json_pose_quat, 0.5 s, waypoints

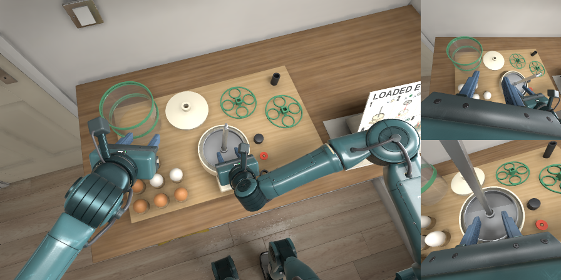R 503 29 961, 73 0 -68, -1 -100 0, 46. L 524 232 1186, 67 -26 -70, -35 -94 1, 50. Base. Camera 293 134 1682, 35 -8 -93, -28 -96 -2
{"right": {"position": [0.503, 0.029, 0.961], "rotation": [0.000, -0.918, 0.006, -0.398], "gripper": 0.046}, "left": {"position": [0.524, 0.232, 1.186], "rotation": [0.075, 0.907, -0.159, 0.382], "gripper": 0.050}, "base": [0.000, 0.000, 0.000]}

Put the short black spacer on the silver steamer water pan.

{"right": {"position": [0.438, -0.042, 0.947], "rotation": [-0.048, -0.911, 0.108, -0.396]}}
